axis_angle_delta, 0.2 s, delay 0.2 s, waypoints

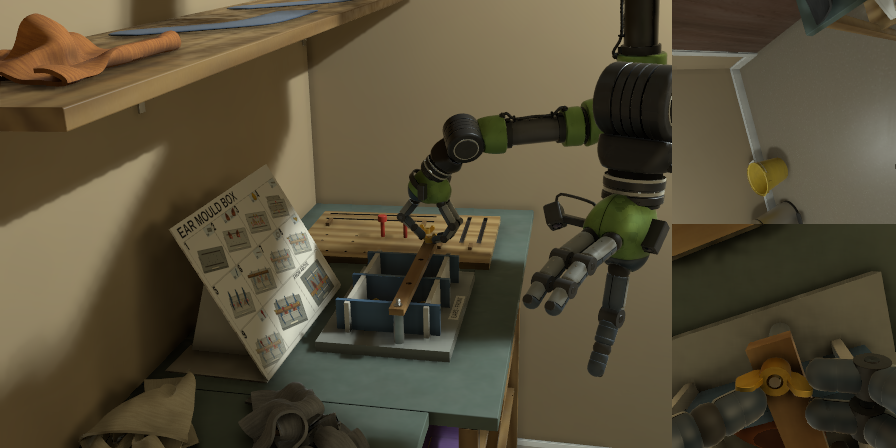R 426 -376 97, 1 -1 -100, -67 74 -2, 19, tips 0 -17 128, 12 19 130, -12 18 130. L 684 498 325, 66 30 -69, -63 -29 -72, 126, tips 0 75 145, 12 -74 147, -12 -74 147. Base. Camera 1128 1125 690, -30 -90 -31, -94 33 -5

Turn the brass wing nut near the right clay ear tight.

right position: 0.2 -0.3 0.1; rotation: 0.42 0.39 0.82 1.4; gripper: 1.3; thumb: 0.0 0.2 -0.1; index: 0.0 -0.3 -0.1; middle: 0.0 -0.3 0.0
left position: 0.0 0.0 0.0; rotation: -0.39 -0.12 -0.91 0.2
base: 0.0 0.0 0.0
